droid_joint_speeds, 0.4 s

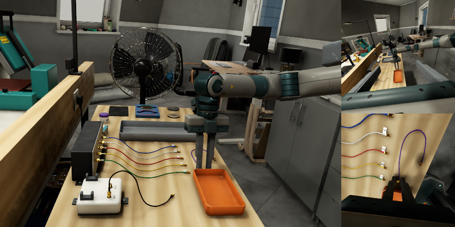R joints 59 47 -61 88 -103 92 110, 635 -331 15, -4 14 -99, -97 -26 0, 20. L joints 48 30 0 126 -78 88 -4, 503 126 424, 18 -94 -28, -98 -19 2, 128. Torso joints 688. Camera 734 451 442, 2 -95 -31, -100 -5 8

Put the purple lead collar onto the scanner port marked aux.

[-0.02, 0.00, 0.01, -0.03, 0.03, -0.02, -0.05, 0.84, 0.00, 0.00, 0.00, 0.00, 0.00, 0.00, 0.00, 0.00, 0.000]
